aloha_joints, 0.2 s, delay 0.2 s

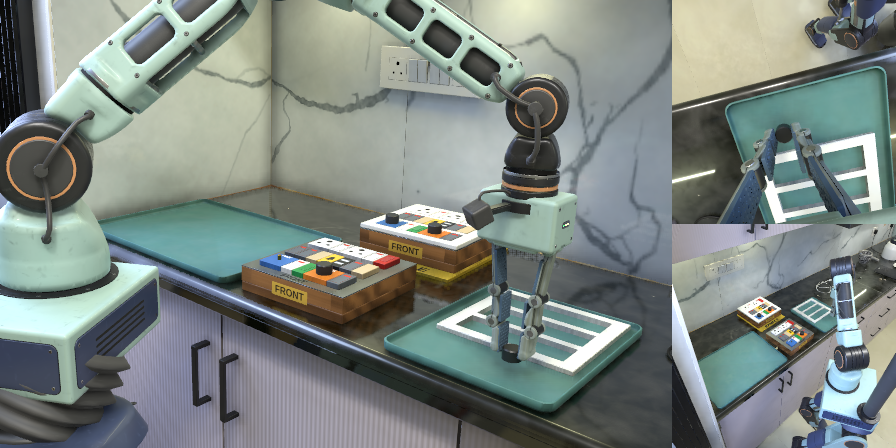R joints 62 43 -30 85 24 58 -68, 111 -558 51, 0 0 -100, 49 87 -1, 23. Torso joints 333. Base. Camera -719 -489 421, 94 18 -28, 19 -98 3
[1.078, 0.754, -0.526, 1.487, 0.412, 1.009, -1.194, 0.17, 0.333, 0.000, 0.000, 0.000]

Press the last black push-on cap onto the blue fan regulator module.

[0.972, 0.578, -0.495, 1.573, 0.298, 1.064, -1.316, 0.10, 0.333, 0.000, 0.000, 0.000]
